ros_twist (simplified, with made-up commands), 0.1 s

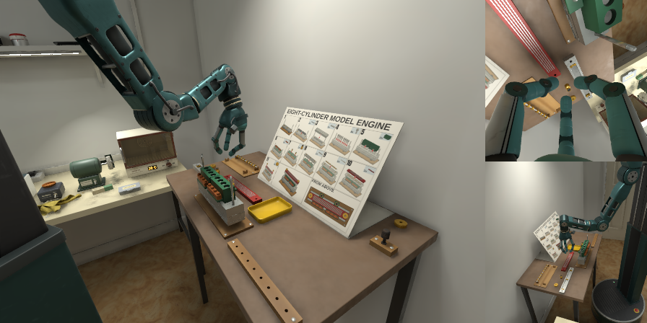R 481 -55 149, 2 35 -94, 8 93 35, 27, tips 0 -21 152, 19 11 152, -19 11 152. Base. Camera -180 -417 395, 85 39 -37, 39 -92 -7

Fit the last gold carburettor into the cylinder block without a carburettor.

twist: {linear: {x: 0.113, y: 0.136, z: -0.087}, angular: {x: 0.08, y: 0.02, z: -1.33}}
gripper: {position: 0.028}
thumb: {thumb_x: 0.000, thumb_y: 0.000, thumb_z: 0.000}
index: {index_x: 0.000, index_y: 0.000, index_z: 0.000}
middle: {middle_x: 0.000, middle_y: 0.000, middle_z: 0.000}
cmd_vel: {linear: {x: 0.000, y: 0.000}, angular: {z: 0.00}}
